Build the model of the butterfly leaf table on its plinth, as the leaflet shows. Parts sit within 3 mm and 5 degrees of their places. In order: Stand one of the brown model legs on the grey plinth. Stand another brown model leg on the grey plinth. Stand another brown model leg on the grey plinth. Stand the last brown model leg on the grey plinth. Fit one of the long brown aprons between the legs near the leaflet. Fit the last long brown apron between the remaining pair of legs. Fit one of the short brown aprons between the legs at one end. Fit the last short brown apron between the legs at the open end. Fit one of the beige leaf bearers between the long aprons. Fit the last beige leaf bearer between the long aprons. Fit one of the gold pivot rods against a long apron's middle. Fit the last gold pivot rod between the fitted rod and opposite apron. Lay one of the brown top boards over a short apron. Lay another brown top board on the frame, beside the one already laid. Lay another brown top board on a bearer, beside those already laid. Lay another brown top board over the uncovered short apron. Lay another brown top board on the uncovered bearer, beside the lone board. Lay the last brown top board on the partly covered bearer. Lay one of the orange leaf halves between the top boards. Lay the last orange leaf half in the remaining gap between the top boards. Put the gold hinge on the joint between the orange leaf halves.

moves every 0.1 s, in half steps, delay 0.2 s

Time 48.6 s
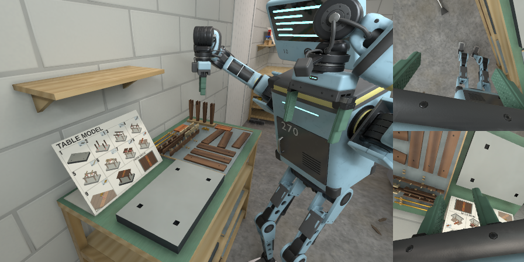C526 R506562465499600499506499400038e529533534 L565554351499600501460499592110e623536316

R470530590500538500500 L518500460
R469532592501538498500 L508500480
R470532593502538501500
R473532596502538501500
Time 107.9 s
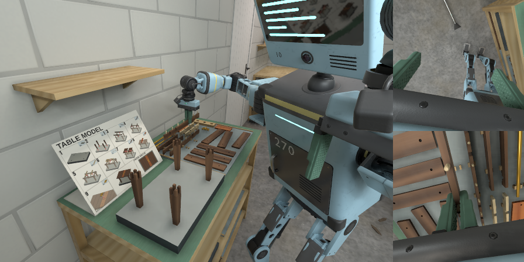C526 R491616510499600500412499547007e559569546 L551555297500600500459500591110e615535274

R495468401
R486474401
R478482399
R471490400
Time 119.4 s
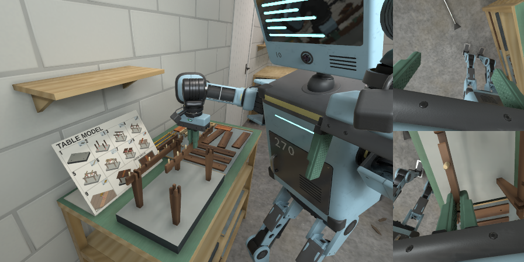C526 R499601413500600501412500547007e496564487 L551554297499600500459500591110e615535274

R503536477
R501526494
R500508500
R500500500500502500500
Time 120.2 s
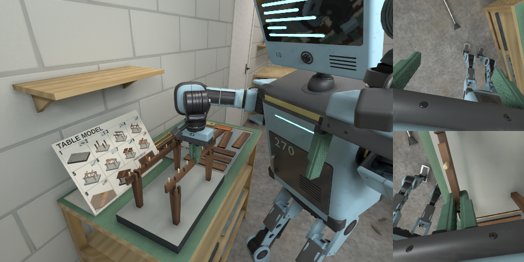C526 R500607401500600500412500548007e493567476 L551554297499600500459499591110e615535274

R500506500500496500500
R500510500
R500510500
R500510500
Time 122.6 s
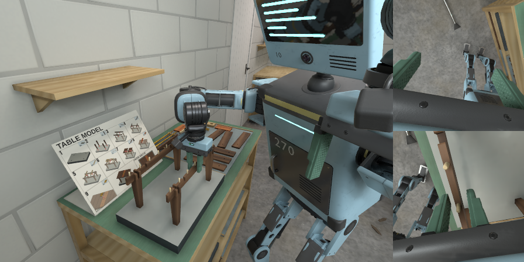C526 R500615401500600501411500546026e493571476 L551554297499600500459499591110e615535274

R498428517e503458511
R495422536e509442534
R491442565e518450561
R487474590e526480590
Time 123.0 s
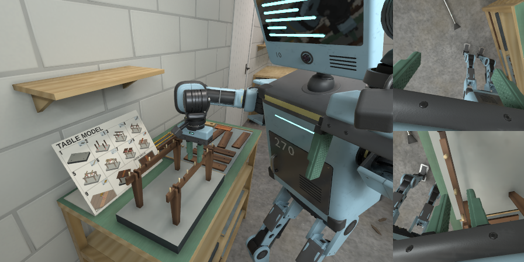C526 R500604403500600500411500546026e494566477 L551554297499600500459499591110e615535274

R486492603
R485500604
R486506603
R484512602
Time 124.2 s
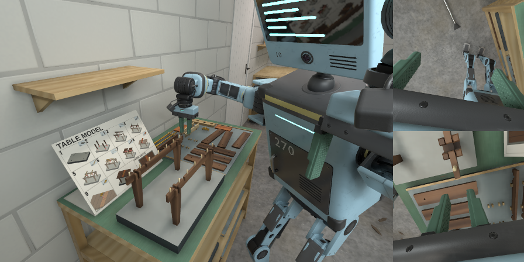C526 R488610465500600500411500546026e524569529 L551554297499600500459499591110e615535274

R469558578
R469558578
R469560578
R469562578
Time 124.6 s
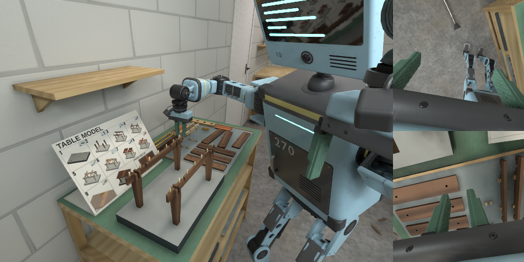C526 R481623482500600500411500546026e534570536 L551554297499600500459499591110e615535274

R467560577
R467560577
R469560578
R471556575
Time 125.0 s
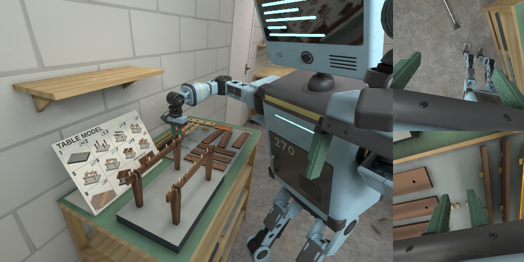C526 R473638502500600500411500546026e539571539 L551554297499600500459499591110e615535274

R476544560
R482532540
R490518520
R497504505
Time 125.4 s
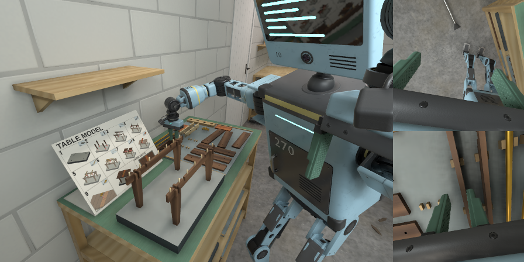C526 R468648515500600500411500546026e538572538 L551554297499600500459499591110e615535274

hold
hold
R501516498499500502500
R501530498
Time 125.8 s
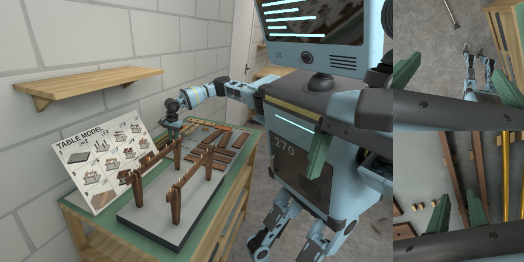C526 R467648516500600500411500546026e538572538 L551554297499600500459499591110e615535274

R501534498
R500530500
R500520500
hold
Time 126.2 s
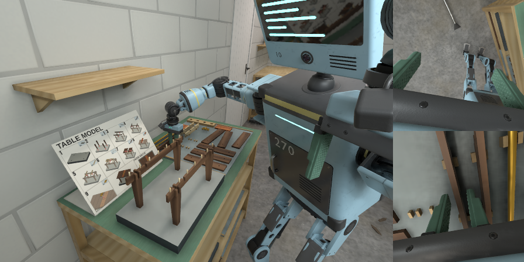C526 R467654515499600500411499546026e537572538 L551554297499600500459499591110e615535274

R500500500
R500498500500500500474
hold
hold
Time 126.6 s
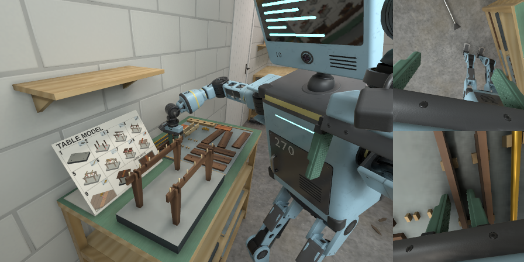C526 R468656516499600500411499546026e536573537 L551554297499600500459499591110e615535274

R500500500
hold
hold
R500480500
R501458498500498500500
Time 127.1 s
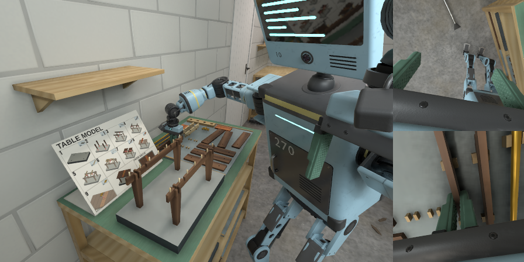C526 R467655516499600500411499546007e536573537 L551554297499600500459499591110e615535274

R513438488500494500500
R528426476500490500500
R545422460500484500500e540490518 Le500500500
R559426451500478500500e541494517
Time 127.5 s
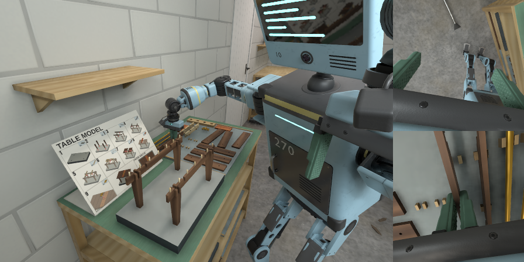C526 R469645514499600500410499543007e539571539 L551554297499600500459499591110e615535274

R563428447500476500500e537494515
R566430446499478497500
R564430445499478497500
R564432445499476497500
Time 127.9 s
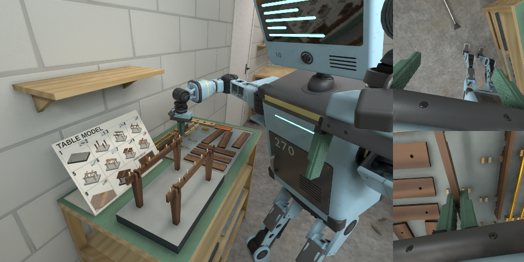C526 R484627502498600500404498527007e549569543 L552554297499600500459499591110e616534274

R559432438499476497500
R553434431501476498500
R543440421500474500500
R530446412498474499500
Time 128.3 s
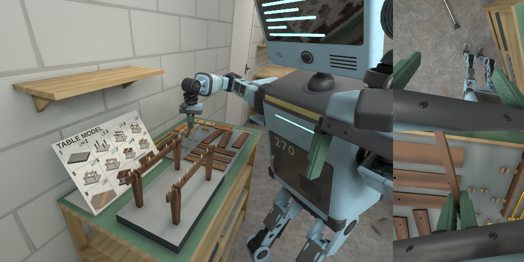C526 R497612489499600500400499509007e550568543 L552554297499600500459500591110e616535274

R514458406499470497500
R501470406499466497500
R487478403499464497500
R476486398500464500500e401496431
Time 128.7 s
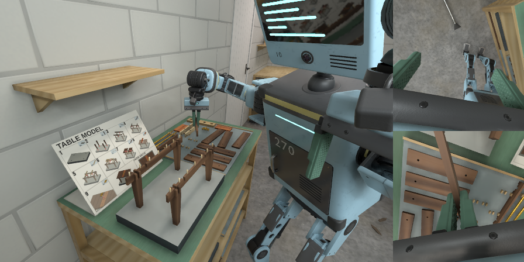C526 R501604472499600500401499490007e539568539 L552554297499600500459500591110e616535274

R468494396500466500500
R463496396499468502500
R461500397499470502500
R460500399500470500500
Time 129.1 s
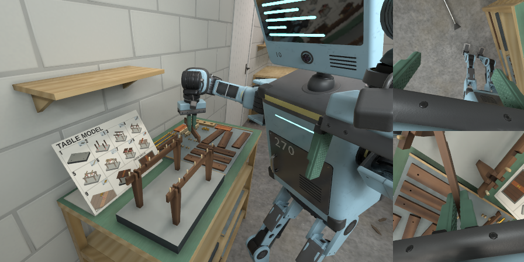C526 R495601450500600500407500464007e518567523 L551554297499600500459500591110e616535274

R460502399498470499500
R458502398497470501500e452494406
R460500399499470502500e461480406
R460498399499470502500e468472405
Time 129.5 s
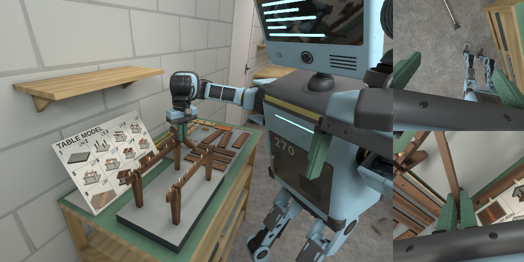C526 R486601428500600500417500444007e502568503 L551554297499600500459500591110e616535274

R458500398499470502500e474478401
R457500399499468502500
R457500399499468502500
R461502401497470501500
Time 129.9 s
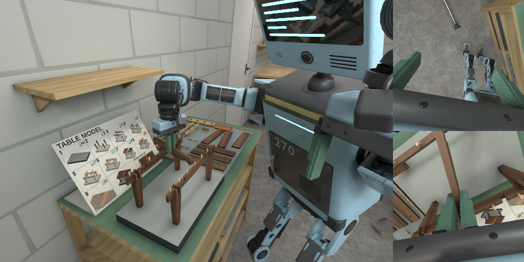C526 R476601402500600500435500424007e494563475 L551554297499600500459500591110e616535274

R465504415499474502500
R470510431499478502500
R479526458499486502500
R489538481
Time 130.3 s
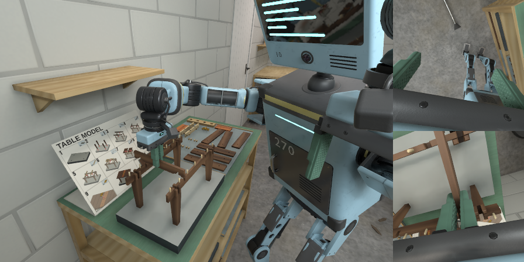C526 R470601385500600500449500414007e493562459 L551554297499600500459500591110e616535274

R496526495
hold
R499500502
hold
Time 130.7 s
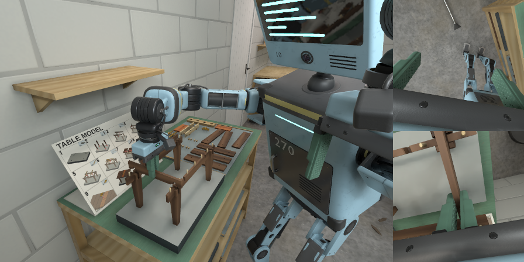C526 R468607381499600499453499412007e494565453 L551554297499600500459500591110e616535274

R500502500
R500504500500498500500
R499506502
R499508502500498500500
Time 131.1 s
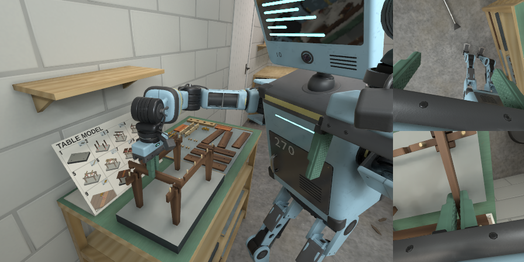C526 R468607381499600499453499412007e494565453 L551554297499600500459499591110e616535274

R500510500
R500512500
R500512500
R500510500
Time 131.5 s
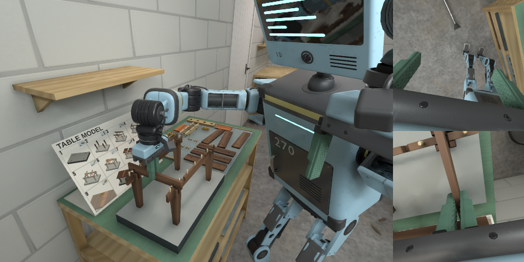C526 R468609381499600499454499411007e493566453 L551554297499600500459499591110e616535274

R500510500
R500512500
R500512500
R500512500
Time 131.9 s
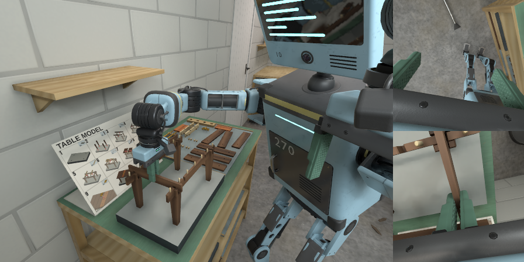C526 R468611381499600499454499411007e493567453 L551554297499600500459499591110e616535274

R500512500
R500510500
R500510500
R500510500
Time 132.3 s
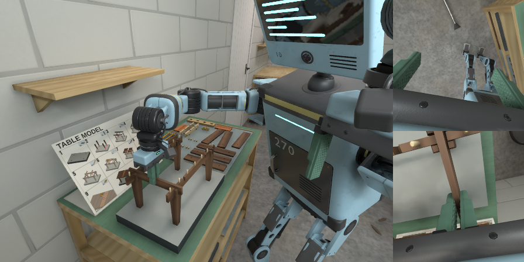C526 R468614381499600499454499411007e493568453 L551554297499600500459499591110e616535274

R500508500
hold
hold
R500502500500500500519
hold
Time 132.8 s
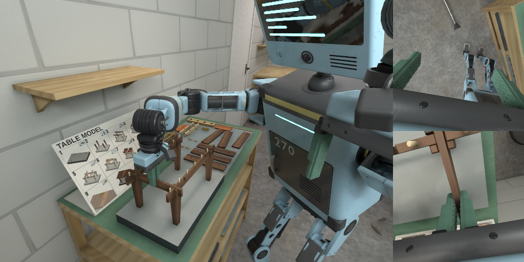C526 R468616381499600499454499411007e493569454 L551554297499600500459499591110e616535274

hold
hold
R500490500
R500466500
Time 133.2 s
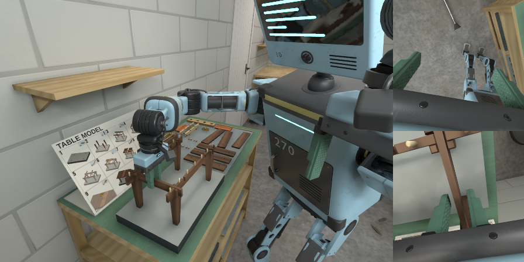C526 R468616381499600499454499411026e493569454 L551554297499600500459499591110e616535274

R503446508500502500500
R512442529500508500500
R524454555500516500500
R532474582500524500500
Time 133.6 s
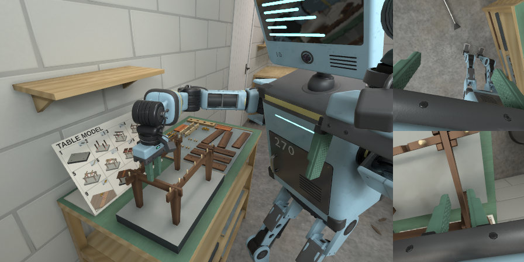C526 R468608382499600499453499412026e493566454 L551554297499600500459499591110e616535274

R540494597501530498500
R544502603501532498500
R542502602501532498500
R543500601499532497500
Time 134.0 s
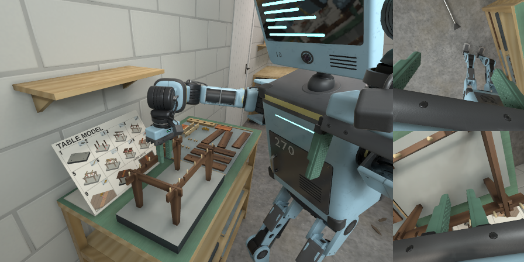C526 R476603400499600499437499422026e493564471 L551554297499600500459499591110e616535274

R545500602501532498500e532500604
R544500603501530498500e540498601
R542502602501530498500e548502599
R542502602501532498500
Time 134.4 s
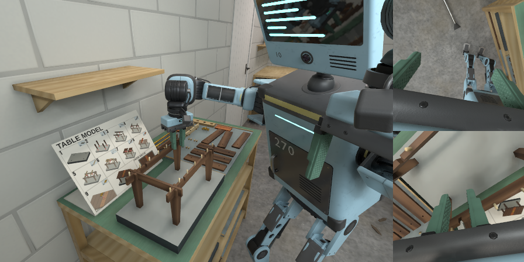C526 R485603422499600499421499439026e498565494 L551554297499600500459499591110e616535274

R539506603501532498500
R531510606501534498500
R521516608500534500500
R509522606500534500500
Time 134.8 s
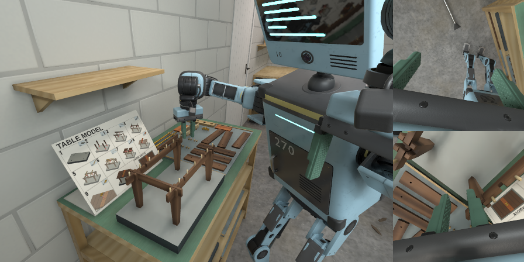C526 R494604445499600499409499459026e510566515 L551554297499600500459499591110e616535274

R496530604501534498500
R483540599501532498500
R470546593500530500500
R460552587500528500500
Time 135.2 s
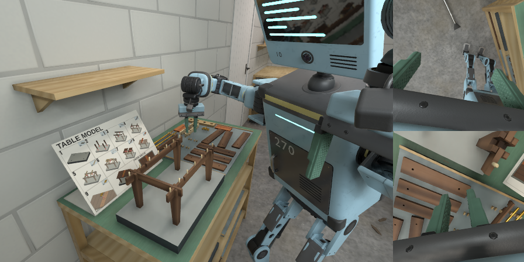C526 R495610468499600499401499484026e529568533 L552554297499600500459499591110e616535274

R452556581502528501500
R446558575502526501500
R442558574500526500500
R442558574500526500500
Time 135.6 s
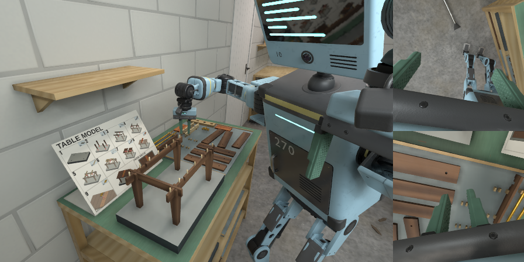C526 R484623488499600499400500508026e541569540 L551554297499600500459499591110e616535274

R443558572502526501500
R443558572502526501500
R443558572500526500500
R441558571499526502500
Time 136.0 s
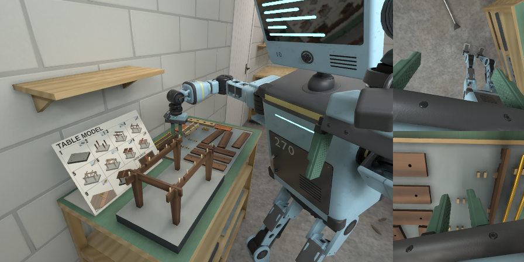C526 R473634502500600500403500525026e540570539 L551554297499600500459499591110e616535274

R445554564501524503500
R458542551502518501500
R473528531502512501500
R485512512
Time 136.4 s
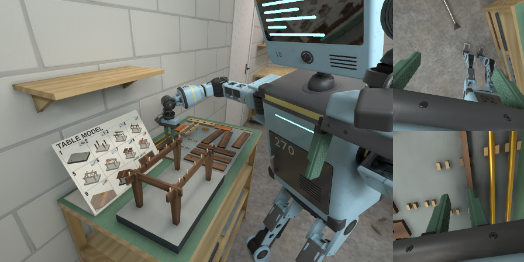C526 R461646517500600500410500543026e535572536 L551554297499600500459499591110e616535274

hold
hold
hold
hold
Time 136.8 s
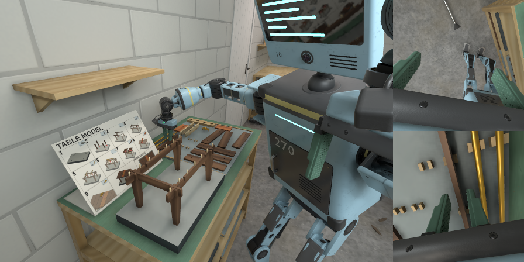C526 R459648520499600500411499546026e532574535 L551554297499600500459499591110e616535274

R501514498
R501530498
R500534500
R498530499
R500518500
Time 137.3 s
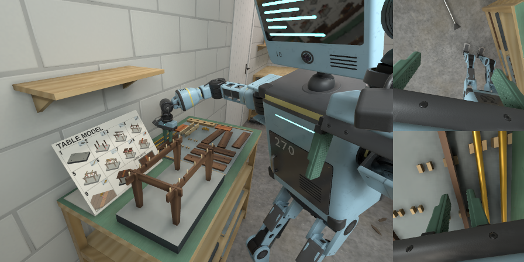C526 R459651520499600500411499546026e531574534 L551554297499600500459499591110e616535274

hold
hold
R500500500500500500474
hold
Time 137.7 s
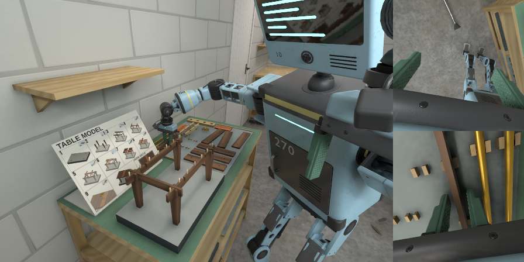C526 R459655520499600500411499546026e530575534 L551554297499600500459499591110e616535274

hold
hold
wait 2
R500480500
R501460498
